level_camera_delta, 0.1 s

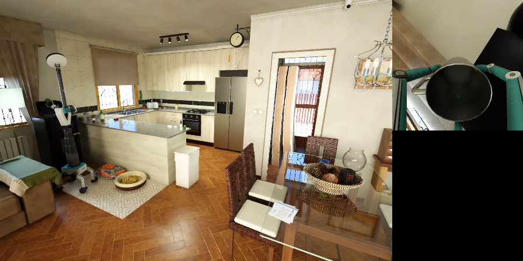R -2787 388 3708, -75 -51 41, -45 86 24, 87, tips 0 -48 199, 42 27 199, -44 27 199. Base. Camera 1762, 0 25 97, 100 0 0

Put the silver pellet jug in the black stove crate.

R507510497493500487485t499530496i460479490m544474488 B500500500
